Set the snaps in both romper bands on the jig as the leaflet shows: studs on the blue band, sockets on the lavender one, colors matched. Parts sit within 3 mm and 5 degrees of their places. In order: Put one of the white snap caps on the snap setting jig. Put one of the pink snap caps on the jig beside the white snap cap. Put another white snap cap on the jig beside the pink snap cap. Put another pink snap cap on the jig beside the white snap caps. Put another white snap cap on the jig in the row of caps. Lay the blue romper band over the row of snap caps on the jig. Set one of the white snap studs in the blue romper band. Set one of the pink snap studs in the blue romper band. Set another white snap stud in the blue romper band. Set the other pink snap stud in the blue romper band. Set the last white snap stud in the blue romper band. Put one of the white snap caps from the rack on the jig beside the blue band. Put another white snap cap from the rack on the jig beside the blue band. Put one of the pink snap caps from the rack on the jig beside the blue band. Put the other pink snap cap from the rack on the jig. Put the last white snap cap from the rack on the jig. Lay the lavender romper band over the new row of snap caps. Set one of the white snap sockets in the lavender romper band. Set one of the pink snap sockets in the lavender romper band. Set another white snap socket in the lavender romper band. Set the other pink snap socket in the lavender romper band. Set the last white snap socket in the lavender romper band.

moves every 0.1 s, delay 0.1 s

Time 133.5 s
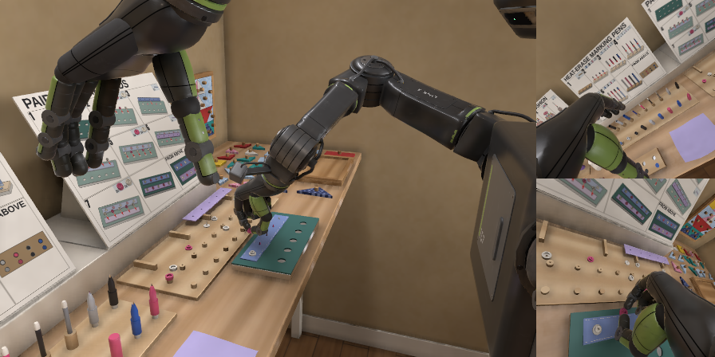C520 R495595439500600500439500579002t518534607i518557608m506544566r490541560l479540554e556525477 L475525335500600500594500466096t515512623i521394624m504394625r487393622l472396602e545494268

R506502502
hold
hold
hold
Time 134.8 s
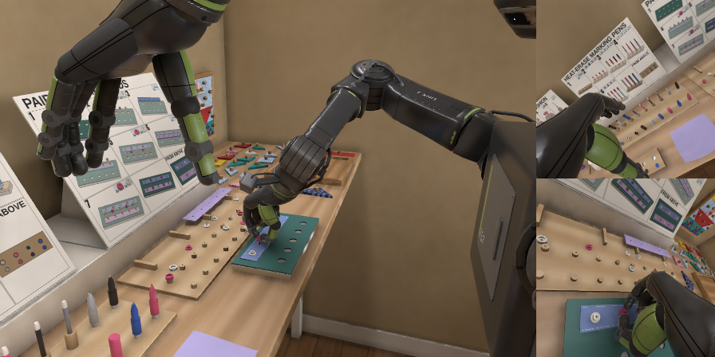C520 R497600439500600500439500579002t518534607i518557608m506544566r490541560l479540554e556527478 L475525335500600500594500466096t515512623i521394624m504394625r487393622l472396602e545494268

R502500500
hold
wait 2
R501500501
R501501501
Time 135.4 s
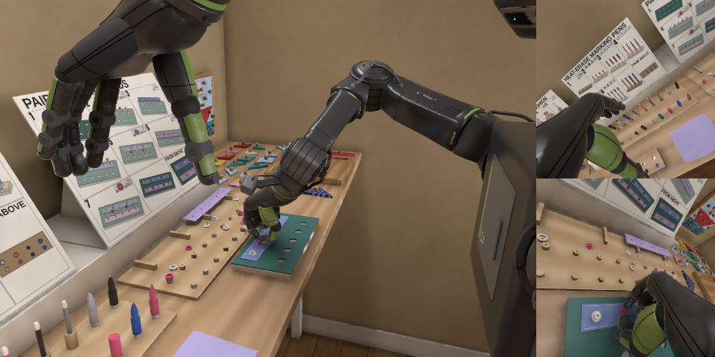C520 R498600439500600500439500579002t518534607i518557608m506544566r490541560l479540554e556528478 L475525335500600500594500466096t515512623i521394624m504394625r487393622l472396602e545494268

R501501501
hold
hold
R501499500
R501500500
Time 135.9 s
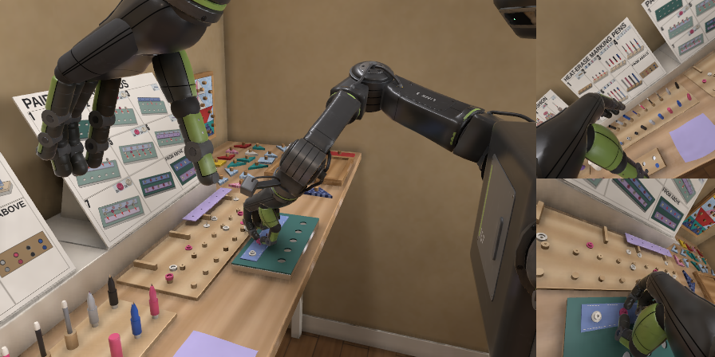C520 R498601439500600500439500579001t518534607i518557608m506544566r490541560l479540554e556528478 L475525335500600500594500466096t515512623i521394624m504394625r487393622l472396602e545494268

R501501500
R501502501
R501502501
R501502501
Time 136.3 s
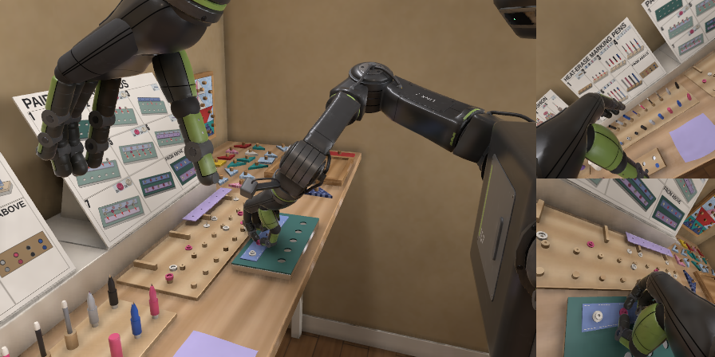C520 R498602439500600500439500579002t518534607i518557608m506544566r490541560l479540554e556528478 L475525335500600500594500466096t515512623i521394624m504394625r487393622l472396602e545494268

R501502500
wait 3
R502502500
hold
R502503500
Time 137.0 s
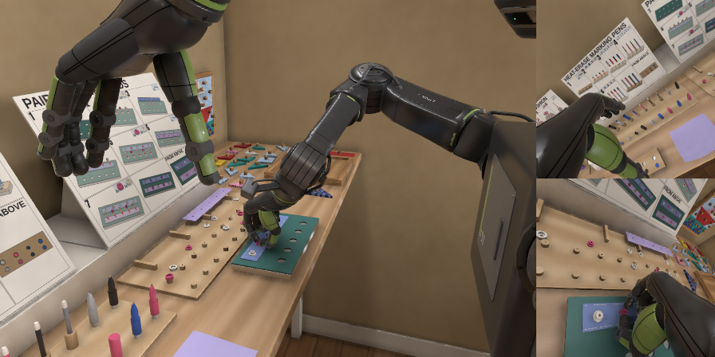C520 R498603439500600500439500579002t518534606i518557608m506544566r490541560l479540554e556529478 L475525335500600500594500466096t515512623i521394624m504394625r487393622l472396602e545494268

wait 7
R501502500t500502499i500498499r500501499
Rt500501500i500499500r500500499
Rt500499500i500501500r500499500
R501501500t500496501i500503500r500500501
R502499500
R502496500t500498500
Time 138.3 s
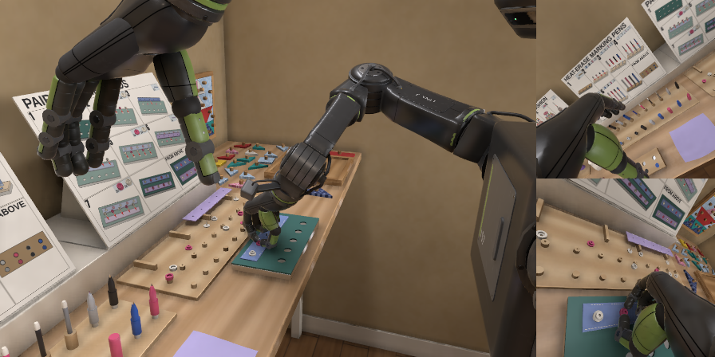C520 R498603439500600500439500579003t518533606i519558607m506544566r490541560l479540554e556529478 L475525335500600500594500466096t515512623i521394624m504394625r487393622l472396602e545494268

R501494500
R500494500t500501499i499502500m500500503r500500502l500500502
R501496500t500501500m500500505r500499503l500499504
Rm500500506r500498503
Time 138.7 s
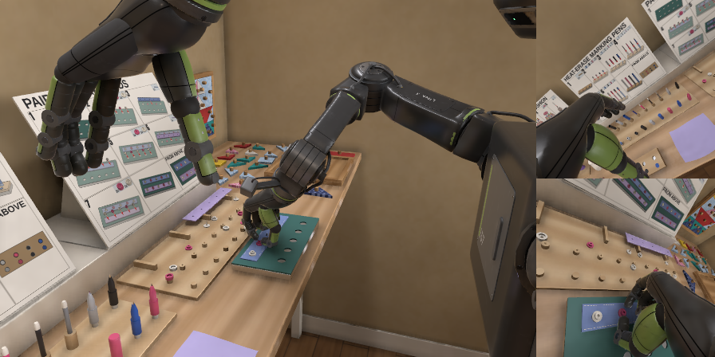C520 R497601439500600500439500579006t518531606i518561608m506543567r490541560l479540554e556528478 L475525335500600500594500466096t515512623i521394624m504394625r487393622l472396602e545494268

Rm500500502r500499503l500499503
R501499501m500500502
Rt500505500i501495500m500500503r500501503l500500502
hold
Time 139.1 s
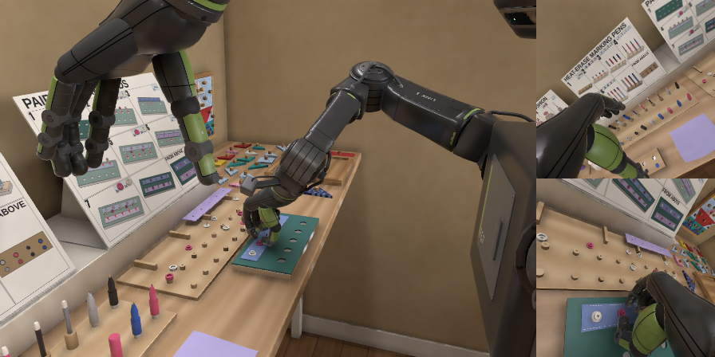C520 R498601439500600500439500579006t518532607i518562608m507543572r491540565l479539559e556528478 L475525335500600500594500466096t515512623i521394624m504394625r487393622l472396602e545494268

R501498500i501495500
Ri500495500
Rt500501500i500495500
R502500500t500501500i500495500
